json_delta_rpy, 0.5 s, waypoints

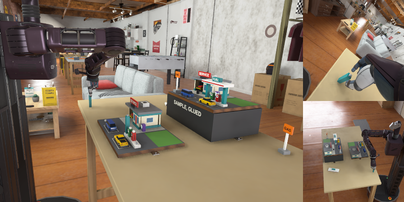R 251 178 925, 0 0 -100, -17 99 0, 16, tips 12 19 105, 13 59 105, 6 36 62, -8 34 55, -18 33 50. Base. Camera 384 -1007 1187, 16 96 -25, 99 -16 3

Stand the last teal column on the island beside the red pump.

{"arm": {"position": {"x": -0.5, "y": 0.3, "z": -13.3}, "rotation": {"roll": 0.0, "pitch": -0.1, "yaw": 0.0}, "thumb": {"thumb_x": 0.2, "thumb_y": 0.1, "thumb_z": 0.0}, "index": {"index_x": -0.4, "index_y": 0.3, "index_z": 0.0}, "middle": {"middle_x": 0.0, "middle_y": 0.1, "middle_z": 0.2}, "ring": {"ring_x": 0.0, "ring_y": 0.0, "ring_z": -0.3}, "little": {"little_x": 0.7, "little_y": -0.2, "little_z": 0.0}}, "base": {"forward": 0.1, "left": 0.0, "turn_left": 0.0}}
